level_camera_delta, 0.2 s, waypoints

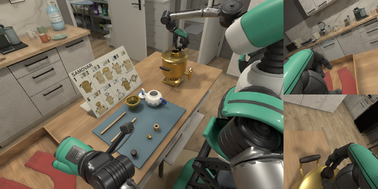R 226 455 995, 0 100 0, 100 0 7, 28, tips 14 25 124, 24 68 126, 6 68 125, -10 43 56, -22 42 51. L -218 419 241, -34 86 37, 83 46 -31, 32, tips 16 -14 124, 15 -79 126, 6 -44 74, -10 -40 66, -21 -39 60. Base. Camera 699, -4 65 76, 100 6 0

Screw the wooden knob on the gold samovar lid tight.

R501500500500462500501t500501500i500501500m500500500r500497506l501498503 L500500500500500500501t500500500i500500500m500500500r500500499l501500499 B500500500
